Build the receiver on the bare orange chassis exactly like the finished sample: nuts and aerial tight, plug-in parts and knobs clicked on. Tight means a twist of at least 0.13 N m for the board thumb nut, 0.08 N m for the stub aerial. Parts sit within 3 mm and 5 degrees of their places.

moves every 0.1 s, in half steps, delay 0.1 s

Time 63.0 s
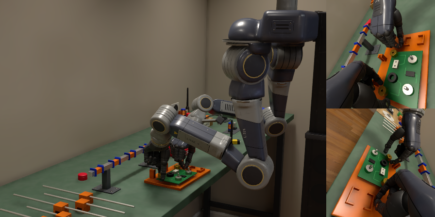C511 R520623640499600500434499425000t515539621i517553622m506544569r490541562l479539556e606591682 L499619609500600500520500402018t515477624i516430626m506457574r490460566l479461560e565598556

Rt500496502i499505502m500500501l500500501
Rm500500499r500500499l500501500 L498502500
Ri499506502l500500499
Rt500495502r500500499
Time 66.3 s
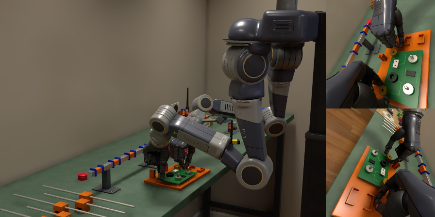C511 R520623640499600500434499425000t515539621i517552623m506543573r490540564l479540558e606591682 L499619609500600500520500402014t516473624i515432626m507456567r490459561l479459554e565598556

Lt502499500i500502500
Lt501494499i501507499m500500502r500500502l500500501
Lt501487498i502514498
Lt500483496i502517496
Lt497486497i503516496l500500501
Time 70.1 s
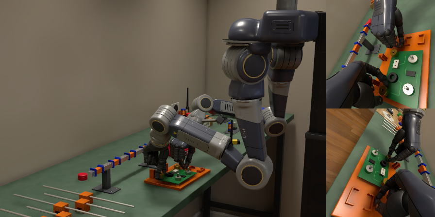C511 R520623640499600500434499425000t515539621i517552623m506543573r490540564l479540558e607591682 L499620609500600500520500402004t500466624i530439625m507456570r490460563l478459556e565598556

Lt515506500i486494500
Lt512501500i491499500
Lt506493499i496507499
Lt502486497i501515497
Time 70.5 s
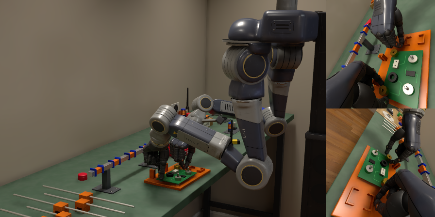C511 R520623640499600500434499425000t515539621i517552623m506543573r490540564l479540558e607591682 L499619609500600500520500402012t516472624i516433626m507456570r490460563l478459556e565598556

Lt501483496i502517496
Lt497486496i502516496
Lt497486496
Lt497485496i503516495
Li504516495
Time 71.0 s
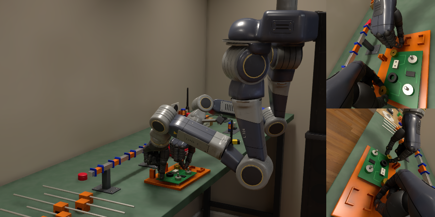C511 R520623640499600500434499425000t515539621i517552623m506543573r490540564l479540558e606591682 L499619609500600500520500402007t514468624i516437626m507456570r490460563l478459556e565598556

Lt498483496i505516495
Lt498482496i504517495
Lt499482496
Li500518494
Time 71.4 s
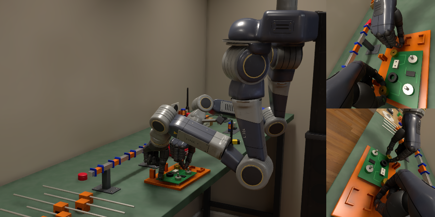C511 R520623640499600500434499425000t515539621i517552623m506543573r490540564l479540558e607591682 L499619609500600500520500402003t507466624i523439626m507456570r490460563l478459556e565598556

Lt503483496
Lt496499500i504502500
Lt494502500i505499500
Lt496503500i504498500
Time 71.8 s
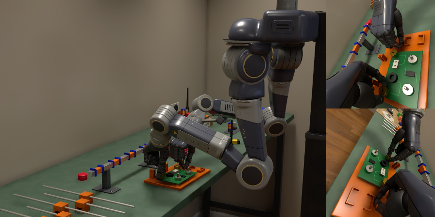C511 R520623640499600500434499425000t515539621i517552623m506543573r490540564l479540558e607591682 L499619609500600500520500402001t502464624i528441626m507456570r490460563l478459556e565598556

Lt501505500i498495500
Lt509507500i492493500
Lt514507500i486494500
Lt514504499
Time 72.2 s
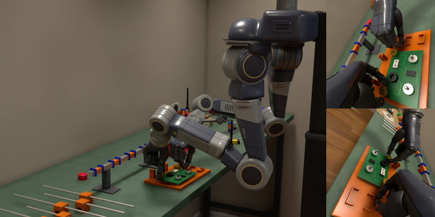C511 R520623640499600500434499425000t515539621i517552623m506543573r490540564l479540558e606591682 L499619609500600500520500402011t508471624i522434626m507456570r490460563l478459556e565598556

Lt509498499i494504499
Lt504489498i500512498
Lt501484497i502517496
Lt497485497i502516496
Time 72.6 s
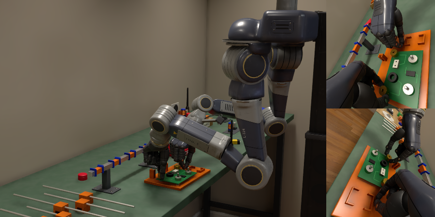C511 R520623640499600500434499425000t515539621i517552623m506543573r490540564l479540558e607591682 L499619609500600500520500402007t516469624i516437626m507456570r490460563l478459556e565598556

Lt497486496i502516495
Lt497486496
Lt498485495i504516494
Lt497484495
Lt497483496i504517495
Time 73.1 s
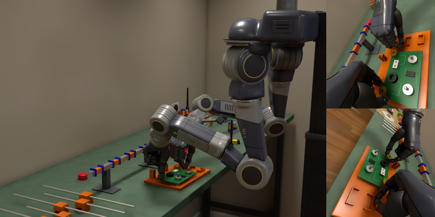C511 R520623640499600500434499425000t515539621i517552623m506543573r490540564l479540558e606591682 L499619609500600500520500402006t513468624i518437626m507456570r490460563l478459556e565598556

Lt499482496i503517495
hold
Lt502482496i499517494
Lt497498500i502503499
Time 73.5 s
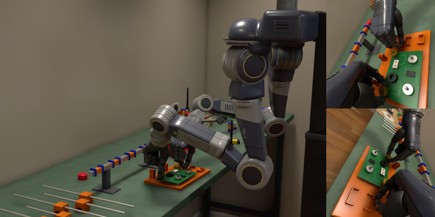C511 R520623640499600500434499425000t515539621i517552623m506543573r490540564l479540558e607591682 L499619609500600500520500402000t505464623i526441626m507456570r490460563l478459556e565598556

Lt496501501i504500500
Lt495503500i504499500
Lt499504500i500496500
Lt506507500i494494500
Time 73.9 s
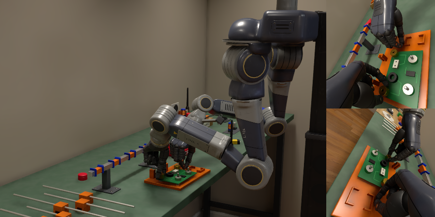C511 R520623640499600500434499425000t515539621i517552623m506543573r490540564l479540558e607591682 L499619609500600500520500402002t500465624i530440626m507456570r490460563l478459556e565598556

Lt513508500i488493500
Lt515506500i487495500
Lt510500499i491500499
Lt505492498i497508498
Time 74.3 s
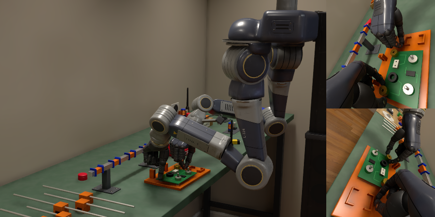C511 R520623640499600500434499425000t515539621i517552623m506543573r490540564l479540558e606591682 L499619609500600500520500402013t514473624i517433626m507456570r490460563l478459556e565598556

Lt501485497i501515497
Lt501484496i502517496
Lt498486496i503516496
Lt497486496
Lt497485496i504516495
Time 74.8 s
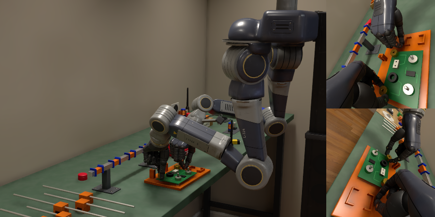C511 R520623640499600500434499425000t515539621i517552623m506543573r490540564l479540558e606591682 L499619609500600500520500402007t515468624i516437626m507456570r490460563l478459556e565598556

Lt498484496i504516495
Lt498483496i504517495
Lt499483496
Lt500482496i501517494
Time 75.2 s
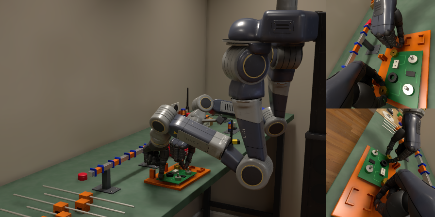C511 R520623640499600500434499425000t515539621i517552623m506543573r490540564l479540558e607591682 L499619609500600500520500402005t509467624i521438626m507456570r490460563l478459556e565598556

Li500518494
Lt504483497
Lt497500500i504501500
Lt495503500i504498500
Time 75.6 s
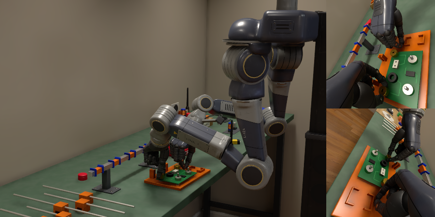C511 R520623640499600500434499425000t515539621i517552623m506543573r490540564l479540558e607591682 L499619609500600500520500402000t503462624i527442626m507456570r490460563l478459556e565598556

Lt497505500i502496500
Lt503507500i497494500
Lt510508500i490493500
Lt515507500i486494500
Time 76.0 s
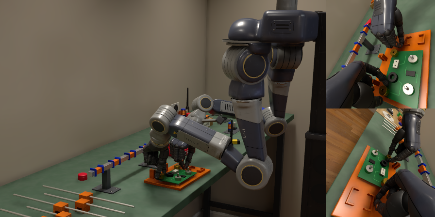C511 R520623640499600500434499425000t515539621i517552623m506543573r490540564l479540558e607591682 L499619609500600500520500402006t502468624i528437626m507456570r490460563l478459556e565598556

Lt512503500i489498500
Lt507496499i495505499
Lt503487498i500513498
Lt501483496i502517496
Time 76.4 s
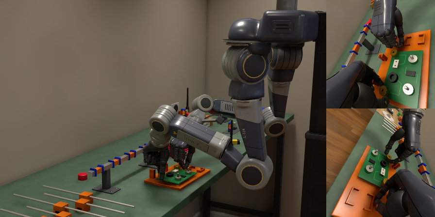C511 R520623640499600500434499425000t515539621i517552623m506543573r490540564l479540558e607591682 L499619609500600500520500402010t516471623i515435625m507456570r490460563l478459556e565598556

Lt498486497i503516496
Lt497486496
Lt497485496i503516495
Li503516495
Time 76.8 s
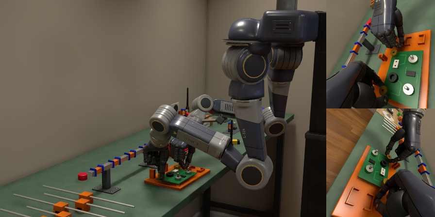C511 R520623640499600500434499425000t515539621i517552623m506543573r490540564l479540558e606591682 L499619609500600500520500402007t513468624i517437626m507456570r490460563l478459556e565598556

Lt499484496
Lt500483496i504517495
Lt500482496
Li501517495
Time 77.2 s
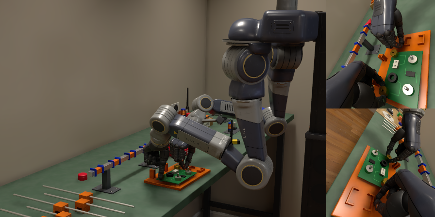C511 R520623640499600500434499425000t515539621i517552623m506543573r490540564l479540558e607591682 L499619609500600500520500402004t508466624i522439626m507456570r490460563l478459556e565598556

Lt503483497i498517495
Lt497499500i503502499
Lt495502500i505500499
Li505498499
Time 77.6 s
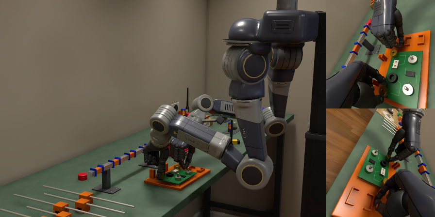C511 R520623640499600500434499425000t515539621i517552623m506543573r490540564l479540558e607591682 L499619609500600500520500402000t503464624i527441626m507456570r490460563l478459556e565598556

Lt500505500i500496500
Lt507507500i493493500
Lt514508500i487493500
Lt514506500i487495500
